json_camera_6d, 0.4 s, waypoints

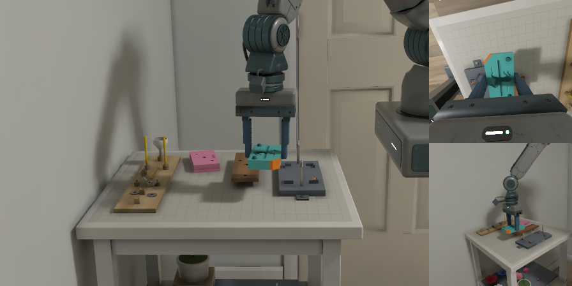R 100 16 1189, 2 97 25, -99 -2 17, 58. Base. Camera 1242, -4 -96 -26
{"arm": {"position": [0.100, 0.016, 1.189], "rotation": [-0.170, 0.255, -0.952, -0.985, -0.022, 0.170], "gripper": 0.058}, "base": [0.000, 0.000, 0.000]}

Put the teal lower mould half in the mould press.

{"arm": {"position": [0.168, 0.000, 1.254], "rotation": [-0.103, 0.262, -0.959, -0.994, 0.005, 0.108], "gripper": 0.053}, "base": [0.000, 0.000, 0.000]}
